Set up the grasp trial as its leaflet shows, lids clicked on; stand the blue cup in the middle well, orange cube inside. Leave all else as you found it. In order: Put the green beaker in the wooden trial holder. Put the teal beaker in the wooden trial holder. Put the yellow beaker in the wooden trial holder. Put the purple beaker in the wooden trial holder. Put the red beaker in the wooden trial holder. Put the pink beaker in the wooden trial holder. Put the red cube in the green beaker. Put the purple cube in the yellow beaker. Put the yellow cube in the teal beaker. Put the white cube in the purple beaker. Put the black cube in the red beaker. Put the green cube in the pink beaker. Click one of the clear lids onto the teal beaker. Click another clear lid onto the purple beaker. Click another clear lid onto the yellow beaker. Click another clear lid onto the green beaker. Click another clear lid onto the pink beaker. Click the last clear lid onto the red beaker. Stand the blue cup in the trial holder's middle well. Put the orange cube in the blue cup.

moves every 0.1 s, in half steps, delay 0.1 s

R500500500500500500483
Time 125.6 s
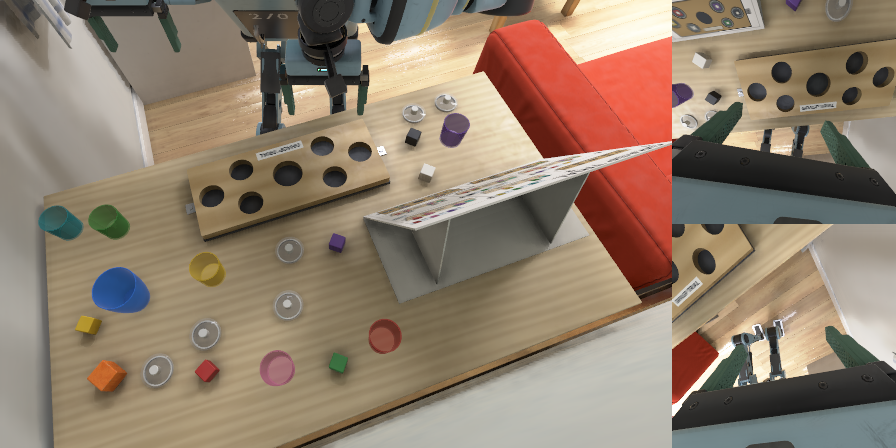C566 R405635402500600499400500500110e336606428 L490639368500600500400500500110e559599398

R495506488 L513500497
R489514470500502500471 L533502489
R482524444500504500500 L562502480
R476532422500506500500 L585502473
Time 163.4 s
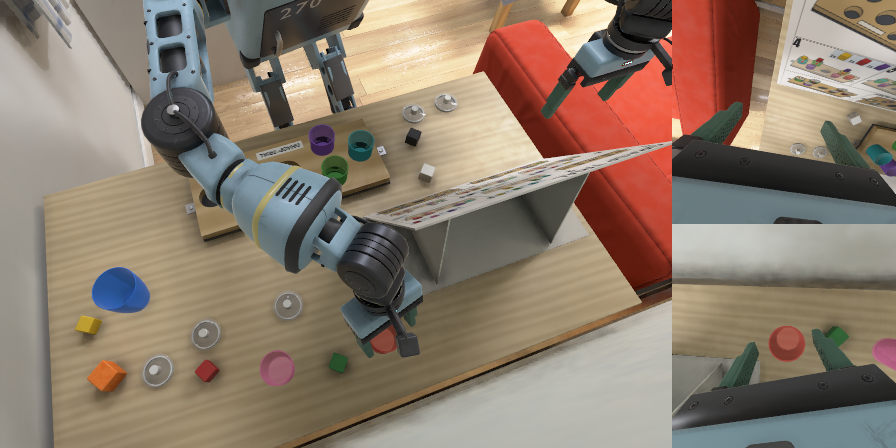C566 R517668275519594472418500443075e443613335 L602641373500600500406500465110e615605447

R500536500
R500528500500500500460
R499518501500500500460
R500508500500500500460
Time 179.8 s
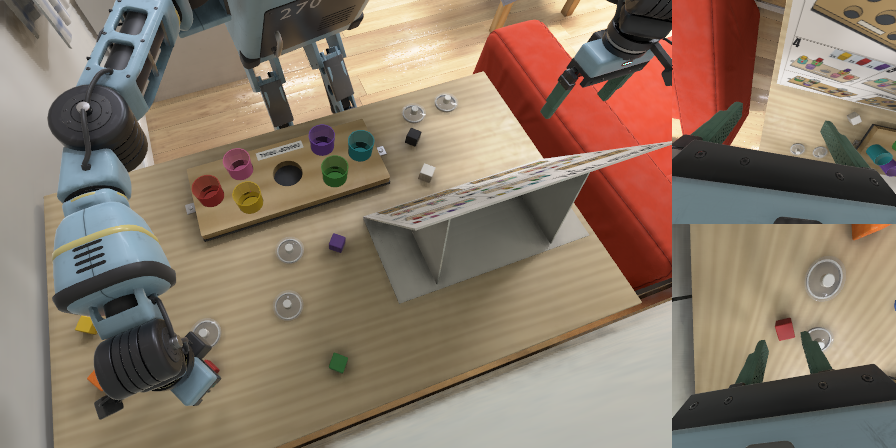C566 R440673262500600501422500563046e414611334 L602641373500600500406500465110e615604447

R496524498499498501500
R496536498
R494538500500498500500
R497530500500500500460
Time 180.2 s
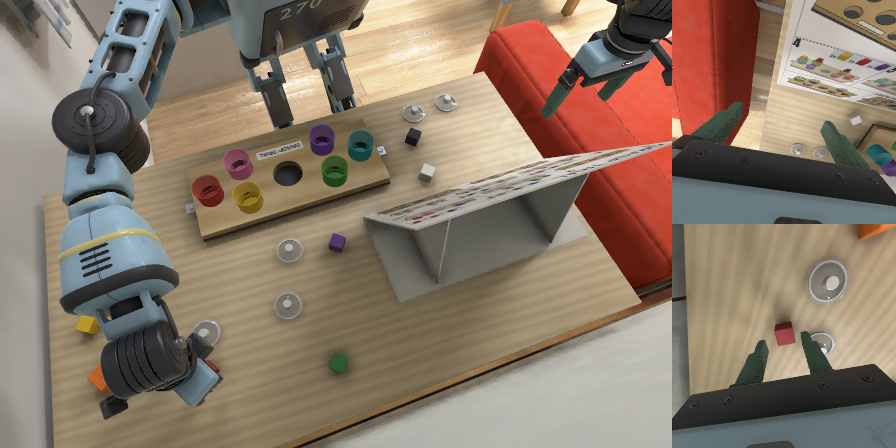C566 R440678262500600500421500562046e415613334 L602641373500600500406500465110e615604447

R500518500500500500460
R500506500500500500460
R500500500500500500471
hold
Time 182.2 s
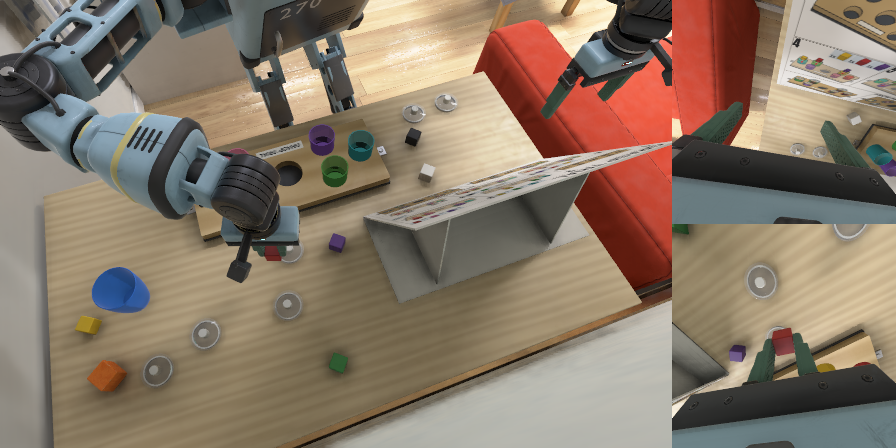C566 R469665313500600499400500495026e395603339 L602642373500600500406500465110e615604447

R555494595500466500500
R555496595501466499500
R554496597503466500500e546490486
R554496597503466500500e559490485
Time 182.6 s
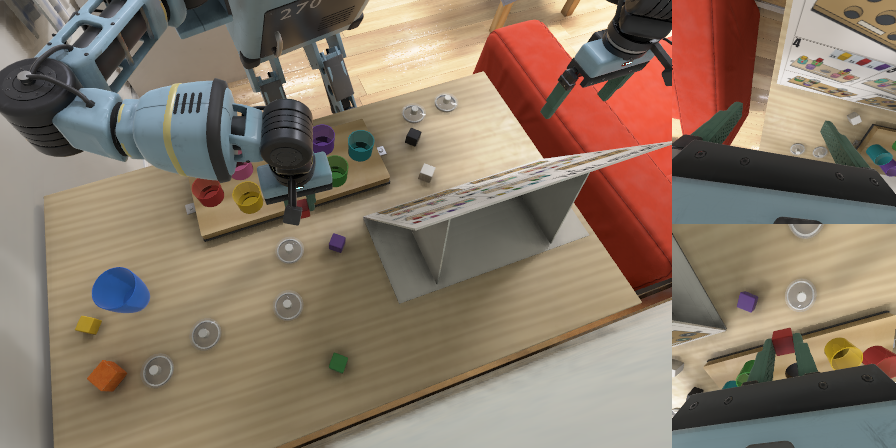C566 R480664334500600500405500470026e402602337 L602641373500600500406500465110e615604447

R554496594500466500500e562494485
R550496589500468500500e567494488
R538496570500474500500e554492492
R527498548501482499500
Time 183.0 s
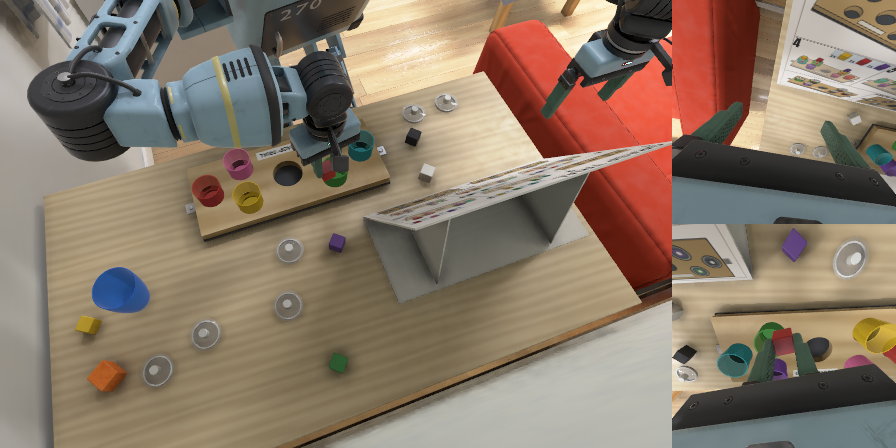C566 R492663356500600499416499446026e418600334 L603641373500600500406500465110e615604447

R513500523
hold
R500500500
hold
hold
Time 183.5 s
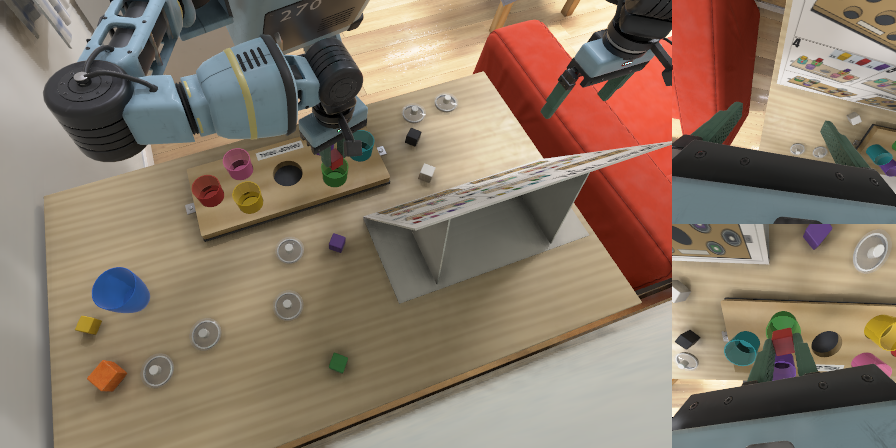C566 R494663359500600500418500443026e421600334 L602641373500600500406500465110e615605447

R501508499
R501516499
R501528499
R501532499
R500526500
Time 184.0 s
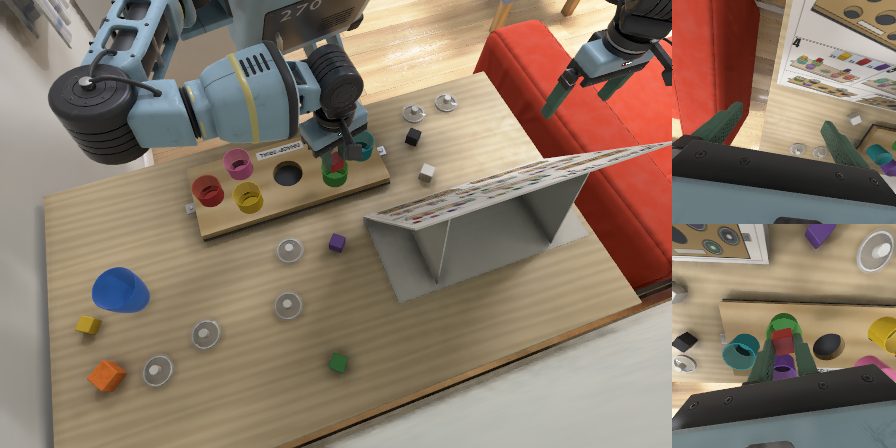C566 R494667358500600500418500443026e422603333 L602641373500600500406500465110e615605447

R500512500500500500510
R500504500
hold
hold
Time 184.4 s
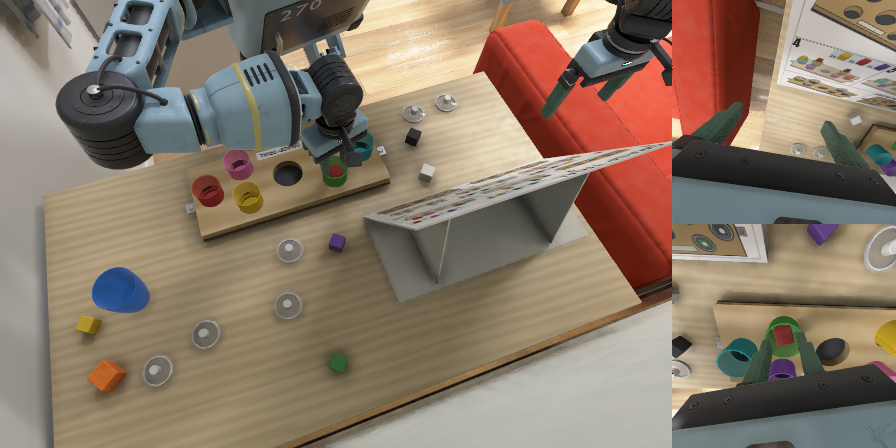C566 R494670358500600500418500443036e422604333 L602641373500600500406500465110e615605447

hold
hold
hold
R502482496500494500500
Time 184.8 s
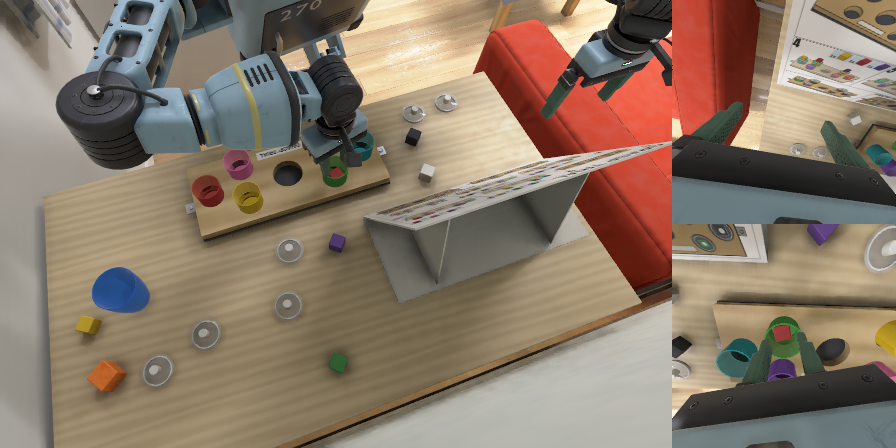C566 R494670358500600500418500443036e422604333 L602641373500600500406500465110e615605447

R501468486500486500500
R502472463500478500500
R504486441500470500510
R504504429500468500500e487500501
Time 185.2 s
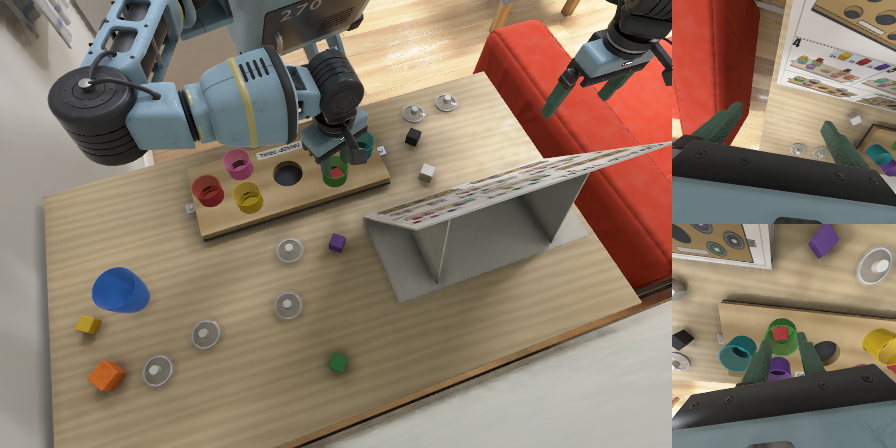C566 R495665353500600500426500433036e420602333 L602641373500600500406500465110e615605447

R503518428500468500500e493504501
R503524428500466500500
R504526429500466500500
R503528431500466500500
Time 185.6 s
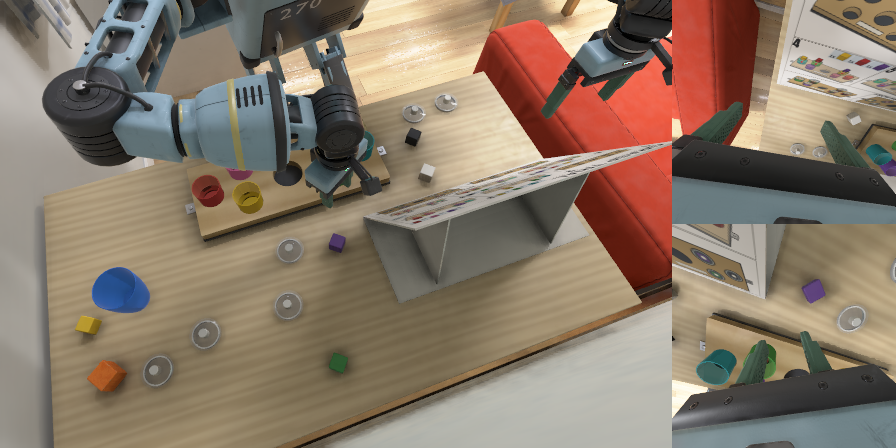C566 R495667339500600500442500418046e419603334 L602641373500600500406500465110e615604447

R504524432499468499500
R503520444497474500500
R503516458497480500500
R501508477500488500500
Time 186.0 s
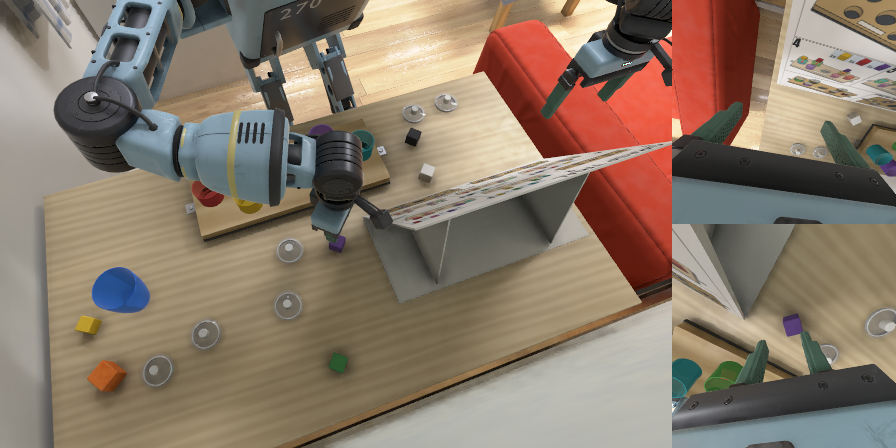C566 R496673325500600500462500407046e420607333 L602641373500600500406500465110e615604447

hold
hold
hold
R499516499
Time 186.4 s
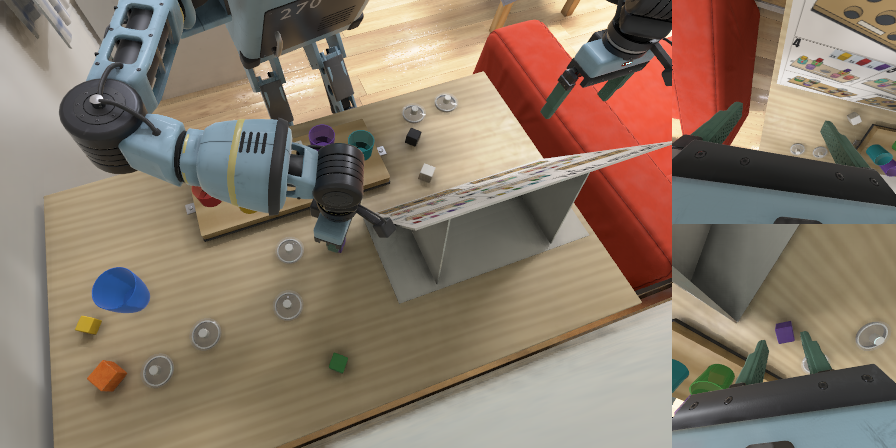C566 R496674322500600500467500405046e420607333 L602641373500600500406500465110e615604447

R497532500499502499500
R497538500
R499534499500502500460
R500522500500500500460
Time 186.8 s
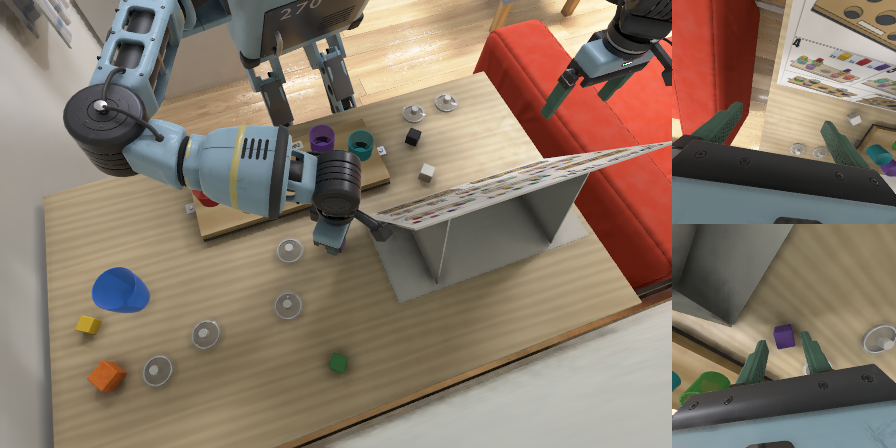C566 R496679322500600500467500406046e420610333 L602641373500600500406500465110e615604447

R500510500500500500464
hold
hold
R500500500
R499494501
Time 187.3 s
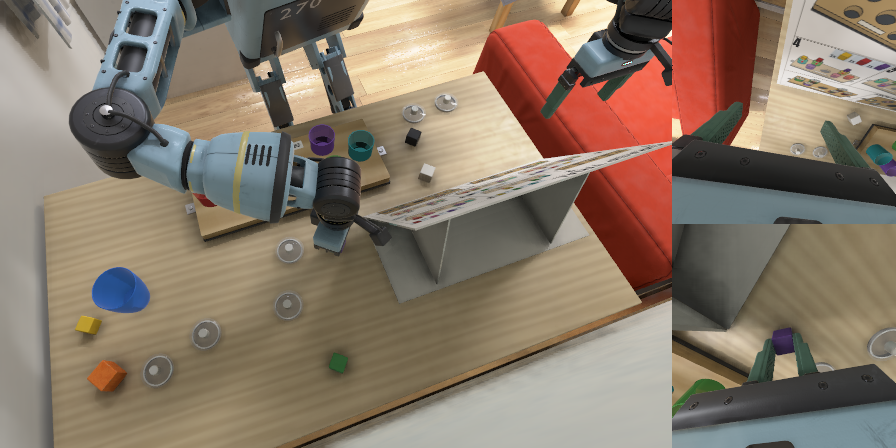C566 R496682322500600500466500406026e421611333 L602641373500600500406500465110e615604447

R493476504500502500500e492480499
R483456507500508500500
R458446519500514500500
R434442531500516500500
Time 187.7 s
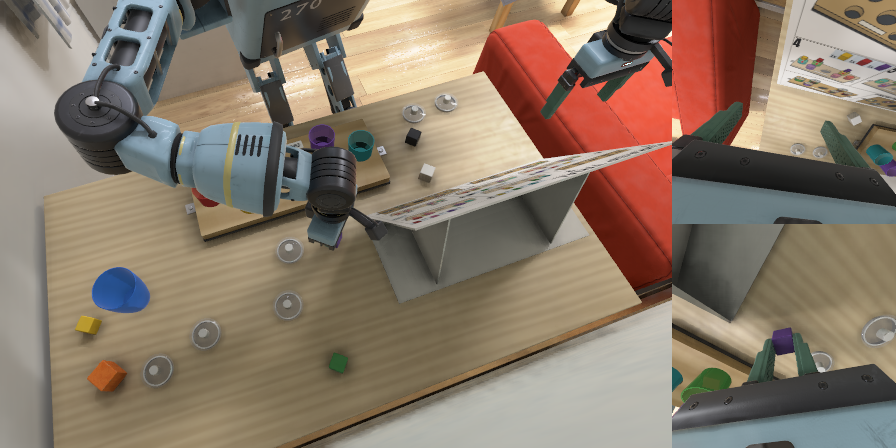C566 R493676323500600500463500407026e418608333 L603641373500600500406500465110e615604447

R417450539500518500500
R410460543501520501500
R405466544501520501500
R405468544501520501500
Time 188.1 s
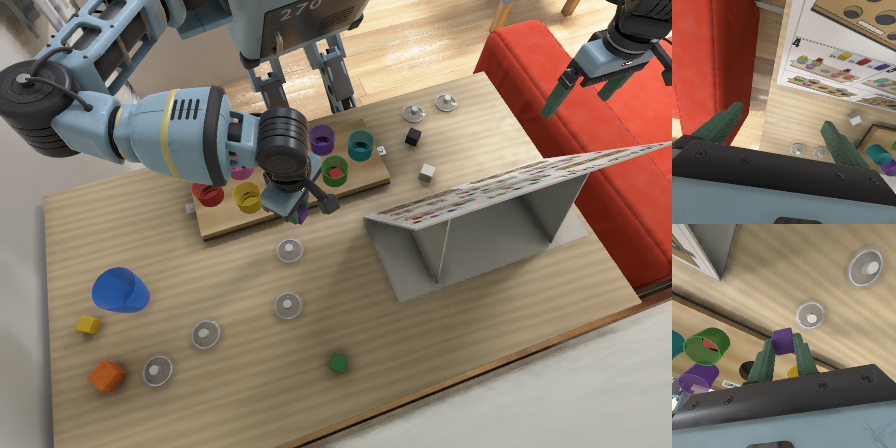C566 R472664333501600499448500414026e395603340 L602641373500600500406500465110e615604447

R405476544501520501500e408490547
R410482543501518501500
R429498534501514501500
R453512523501510501500
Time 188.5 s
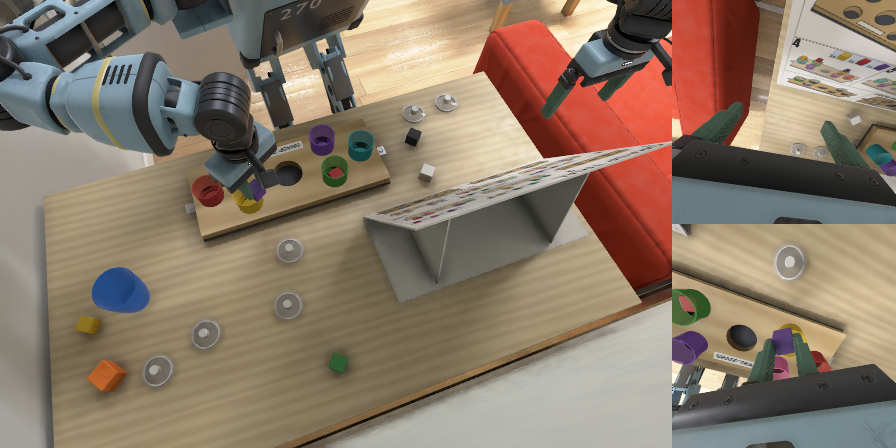C566 R455661341500600499438500421026e380602348 L602641373500600500406500465110e615604447

R478512511
R494504502500502500500
hold
hold
R500506500
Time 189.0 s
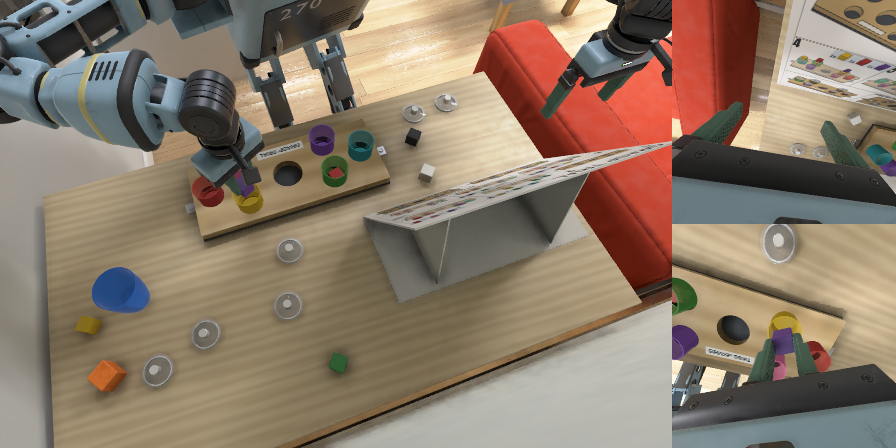C566 R451662343500600499436500423026e374604352 L602641373500600500406500465110e615604447

R499514499
R499528499
R500536500
R500528500
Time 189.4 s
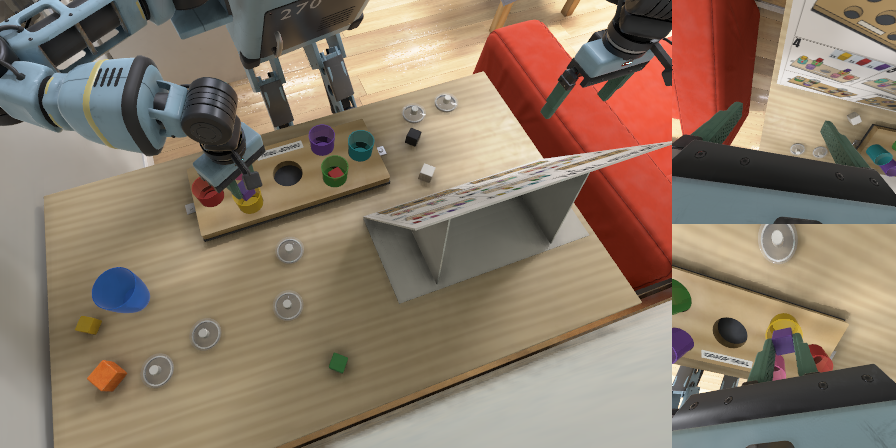C566 R451667343500600500436500423026e374605352 L602641373500600500406500465110e615604447

R500514500500500500510
hold
hold
hold
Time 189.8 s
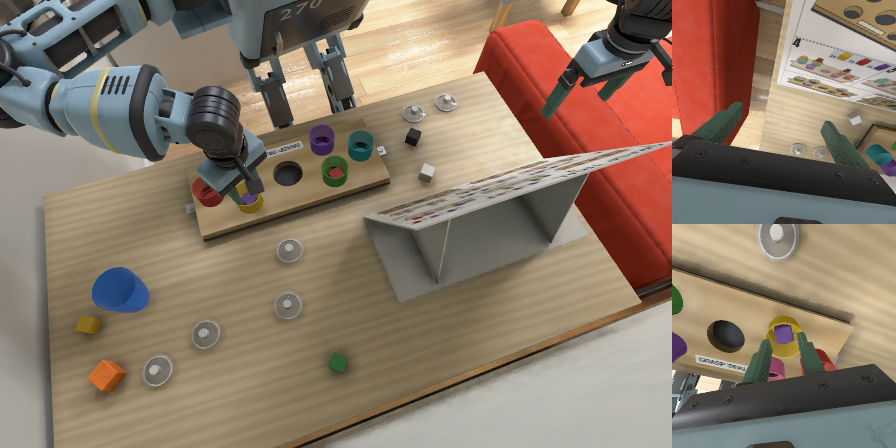C566 R451670343500600500436500423036e374606352 L602641373500600500406500465110e615604447

hold
hold
hold
hold
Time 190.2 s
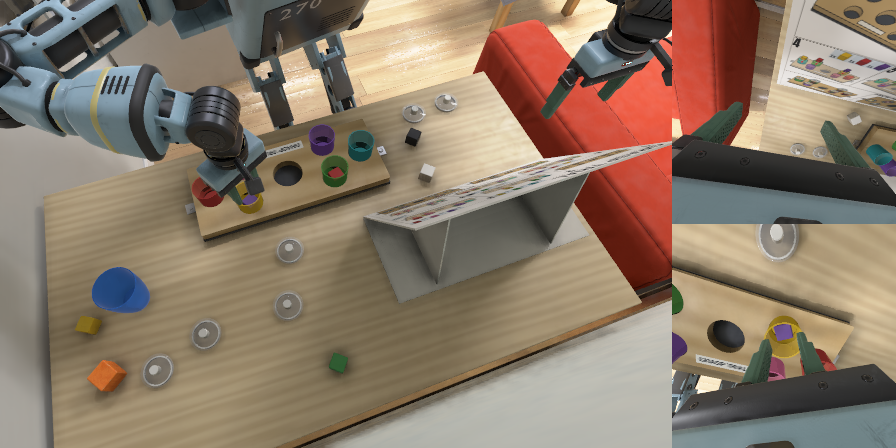C566 R451670343500600500436500423036e374606352 L602641373500600500406500465110e615604447

R490494485500506500500
R476488467499512499500
R459484445497520497500
R445484429496528496510
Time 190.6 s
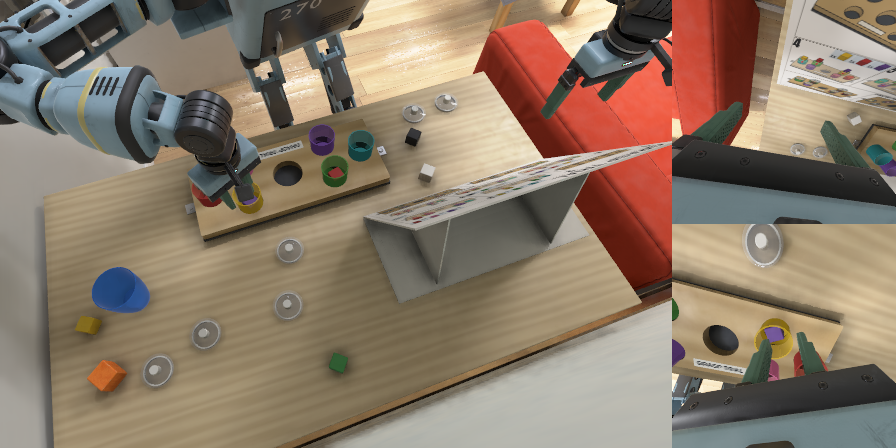C566 R447668338501600499431500427036e372606354 L602641373500600500406500465110e615604447

R438484418496534496500
R437484417495534497500
R437484417495534497500
R436484415495534497500
